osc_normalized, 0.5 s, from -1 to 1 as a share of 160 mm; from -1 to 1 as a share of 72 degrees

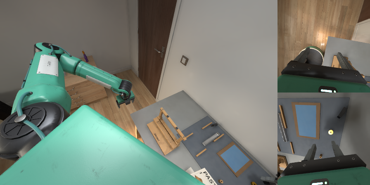R 489 -613 156, 8 15 -98, -29 -94 -17, 54. L 417 341 312, 8 15 -98, 86 -51 -1, 97. Base. Head 32 50. Camera 120 40 934, 54 34 -77, 53 -85 0

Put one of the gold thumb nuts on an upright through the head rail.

[0.027, -0.136, -0.387, -0.073, 0.067, -0.244, 0.02, 0.000, 0.000, 0.000, 0.000, 0.000, 0.000, -0.75, 0.000, 0.000, 0.000, 0.000, 0.000]
